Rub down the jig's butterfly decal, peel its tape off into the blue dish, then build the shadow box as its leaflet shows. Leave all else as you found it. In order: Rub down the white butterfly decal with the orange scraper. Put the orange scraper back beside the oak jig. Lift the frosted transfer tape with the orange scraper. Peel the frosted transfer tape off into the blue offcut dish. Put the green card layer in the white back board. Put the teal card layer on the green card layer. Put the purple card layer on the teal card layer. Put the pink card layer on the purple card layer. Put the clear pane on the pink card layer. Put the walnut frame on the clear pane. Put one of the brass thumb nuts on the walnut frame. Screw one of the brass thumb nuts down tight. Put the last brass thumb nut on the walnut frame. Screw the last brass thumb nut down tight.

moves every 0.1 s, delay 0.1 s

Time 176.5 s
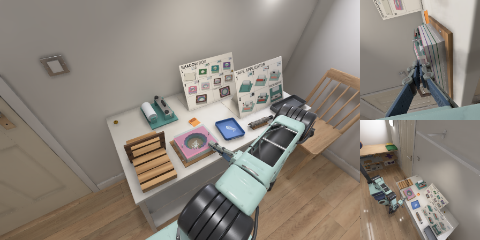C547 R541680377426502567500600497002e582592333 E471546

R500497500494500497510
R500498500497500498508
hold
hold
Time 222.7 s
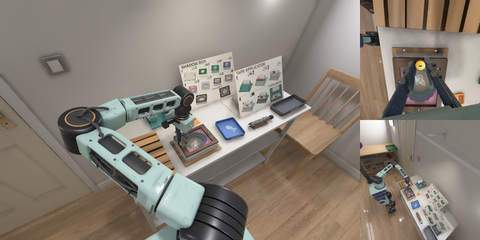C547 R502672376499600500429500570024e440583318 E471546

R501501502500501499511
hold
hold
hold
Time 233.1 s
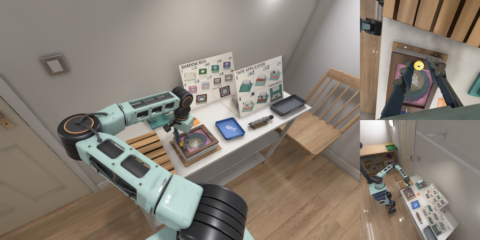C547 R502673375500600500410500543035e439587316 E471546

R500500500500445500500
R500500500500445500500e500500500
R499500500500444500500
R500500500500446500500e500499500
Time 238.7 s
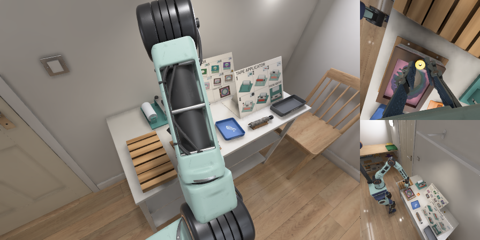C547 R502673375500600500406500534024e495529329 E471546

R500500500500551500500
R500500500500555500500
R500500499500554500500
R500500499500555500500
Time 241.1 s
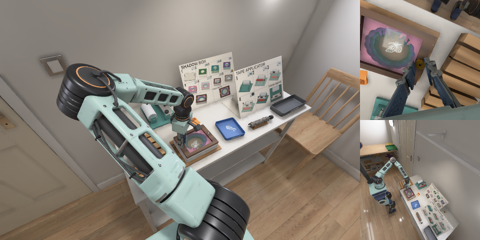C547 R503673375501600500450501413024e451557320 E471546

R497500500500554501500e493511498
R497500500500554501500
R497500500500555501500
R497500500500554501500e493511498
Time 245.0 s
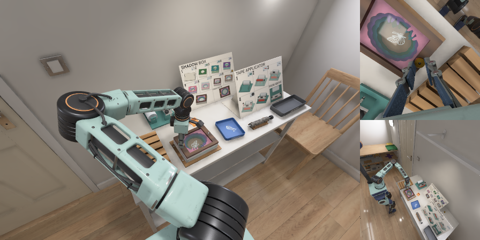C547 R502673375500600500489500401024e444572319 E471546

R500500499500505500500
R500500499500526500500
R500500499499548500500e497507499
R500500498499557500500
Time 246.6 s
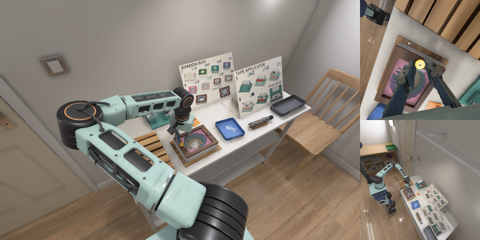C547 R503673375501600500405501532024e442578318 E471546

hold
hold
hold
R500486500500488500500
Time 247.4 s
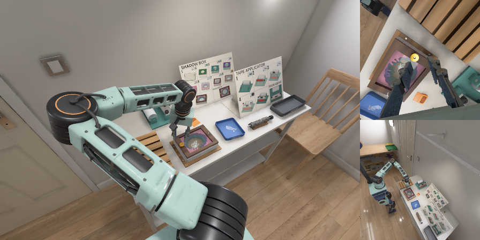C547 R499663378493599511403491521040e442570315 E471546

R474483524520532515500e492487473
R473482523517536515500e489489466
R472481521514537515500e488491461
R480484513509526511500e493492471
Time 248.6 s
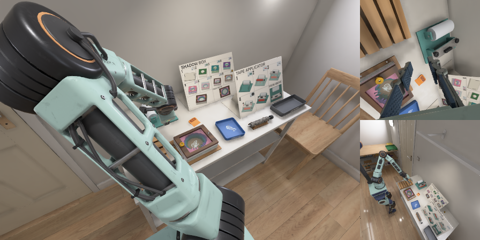C547 R481646391490584553464447577040e462528296 E471546

R494489500499511507500e566468511
R495487500498512509500e566475510
R495486499498512510500e557483507
R493486498498511510500e543489503
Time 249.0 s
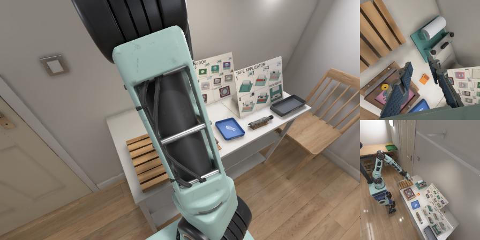C547 R478641391491584554484445582040e488514299 E471546

R492487498498511509500e531493500
R492486498497513511500e525494497
R492482497496515515500e526494493
R491478497496517518500
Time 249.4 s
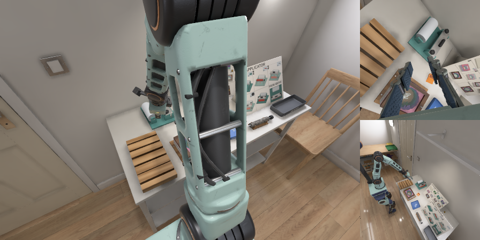C547 R475634390488584553510448585040e504510299 E471546

R491477497495518519500
R491477497495518520500
R491476498495518522500
R491477497495517522500e514496486
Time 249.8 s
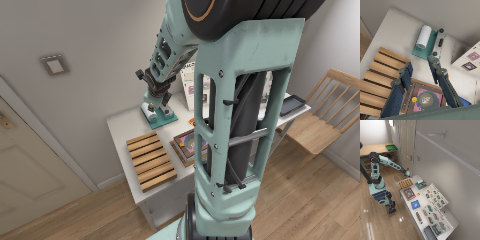C547 R471623388478583552546462580040e514508294 E471546

R492477498495517522500e510497485
R492478497495516522500
R494479497495516522500
R495482498496513518500
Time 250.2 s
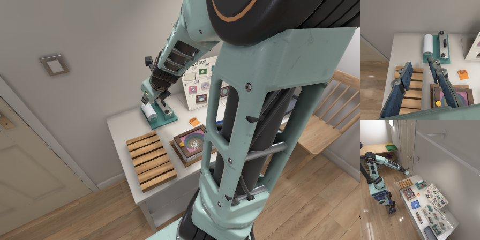C547 R468613387465577553574488567040e519506286 E471546

R496491500498507510500
R498498501
hold
hold
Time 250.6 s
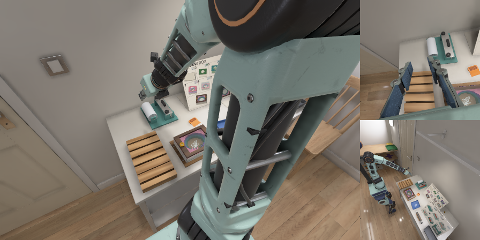C547 R466610386460574554580500560040e518506283 E471546

B500499500
B500496500
B500493500
B500494500
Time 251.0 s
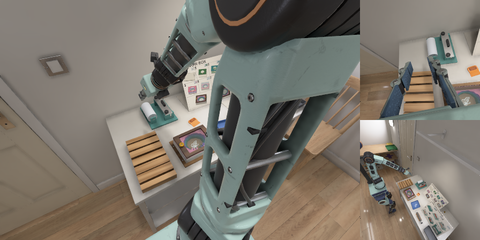C547 R466610387460574554580500560040e518506283 E471546

hold
B500499500
B501497500
B501494500
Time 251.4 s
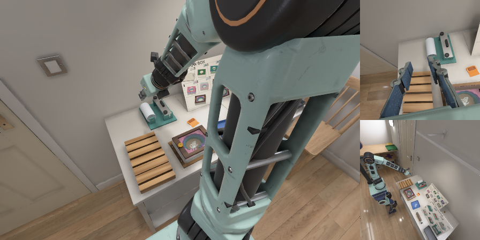C547 R466610387460574554580500560040e519506283 E471546

B500493500
B500491500
B500489500
B500487500
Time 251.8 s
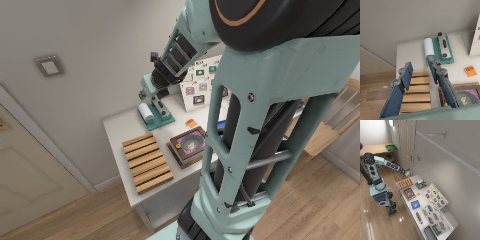C547 R466610387460574554580500560040e518506283 E471546

B501486500
B501484500
B501483500
B501482500
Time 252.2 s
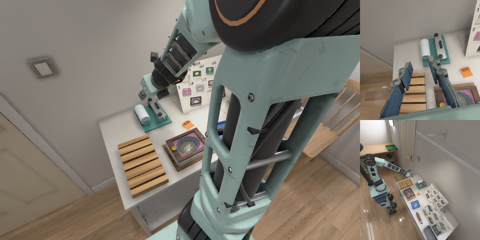C547 R466610387460574554580500560040e518506282 E471546

B501480500
B500477500
B500476500
B501475500
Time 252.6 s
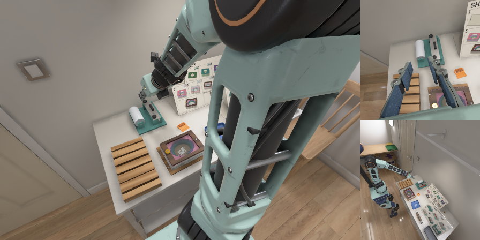C547 R466610387460574554580500560040e517506282 E471546

B501474500
B501472500
B501471500
B502470500
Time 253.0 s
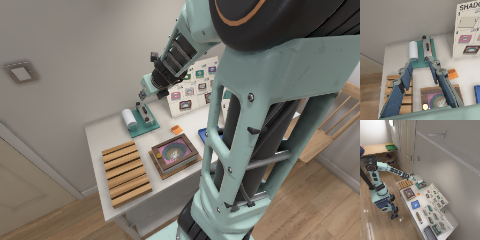C547 R466610387460574554580500560040e517506282 E471546

B502468500
B501467500
B501467500
B501466500
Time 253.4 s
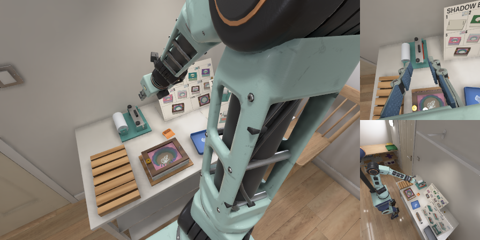C547 R466610387460574554580500560040e517506282 E471546

B501465500
B501464500
B502463500
B502462500
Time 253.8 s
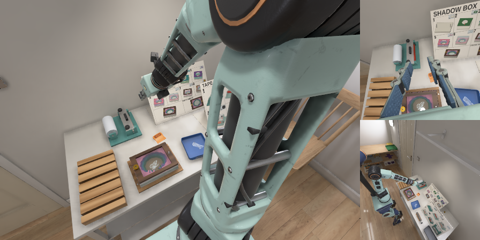C547 R466610387460574554580500560040e517506282 E471546

B502461500
B501461500
B501460500
B501460500
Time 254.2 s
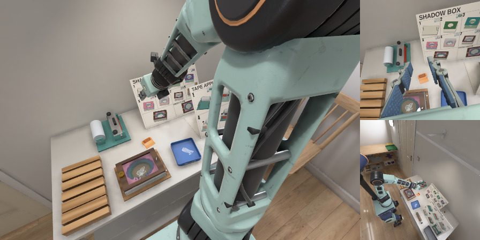C547 R466610387460574554580500560040e517506282 E471546

B502460500
B502460500
B502459500
B501460500
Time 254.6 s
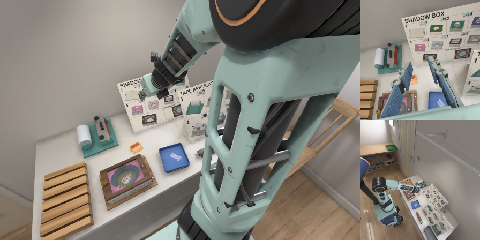C547 R466610387460574554580500560040e517506282 E471546

B501460500
B501459501
B502460501
B502460500
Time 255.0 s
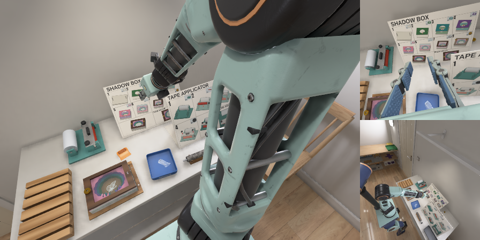C547 R466610387460574554580500560040e516506282 E471546

B502460499
B501461500
B501462500
B501462500
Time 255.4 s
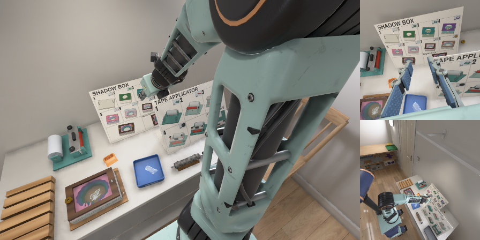C547 R466610387460574554580500560040e517506282 E471546

B502463500
B502463500
B501465500
B501465500
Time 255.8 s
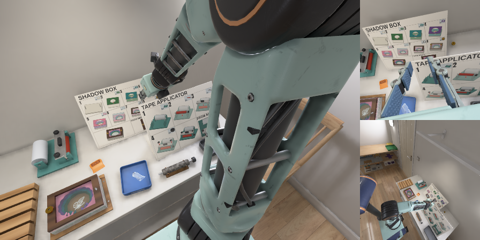C547 R466610387460574554580500560040e517506282 E471546

B501466500
B501467500
B501468500
B501470500
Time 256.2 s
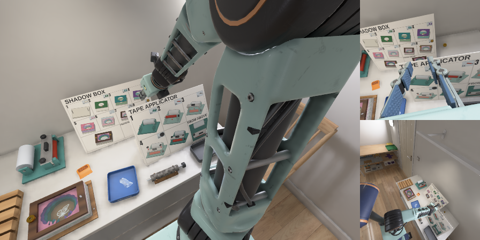C547 R466610387460574554580500560040e517506282 E471546

B502470500
B502471500
B501473500
B500474500
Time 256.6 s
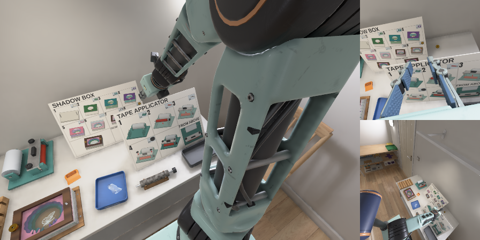C547 R466610387460574554580500560040e517506282 E471546

B501476500
B501478500
B501479500
B501480500
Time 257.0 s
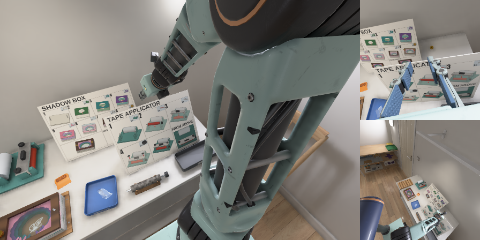C547 R466610387460574554580500560040e518506282 E471546

B501482500
B500483500
B500485500
B500487500
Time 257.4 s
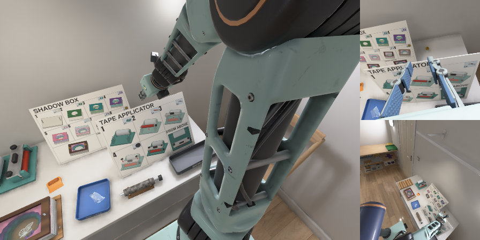C547 R466610387460574554580500560040e518506282 E471546

B501488500
B501490500
B500492500
B500494500
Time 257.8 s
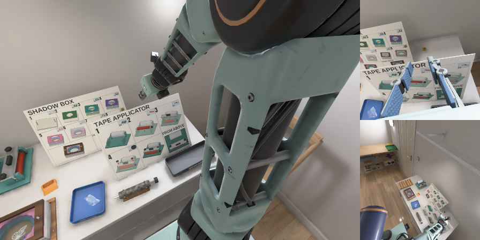C547 R466610387460574554580500560040e518506282 E471546

B500496500
B500497500
hold
hold
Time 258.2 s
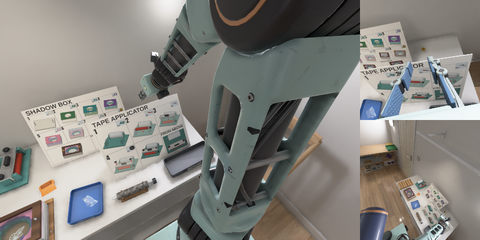C547 R466610387460574554580500560040e518506283 E471546

hold
E503500
E521500
E551500
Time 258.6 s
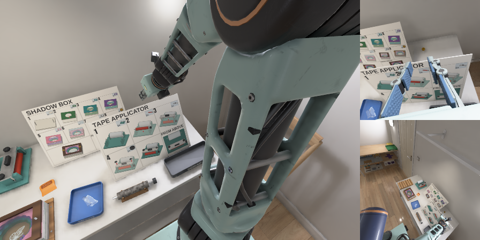C547 R467610387461574554581500559040e519506283 E472546

E585500
E612500
E624500
E620500
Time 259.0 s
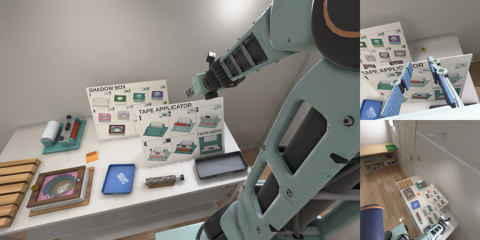C547 R525610388483574565596500526040e536506273 E493546

E598500
E563500
hold
hold
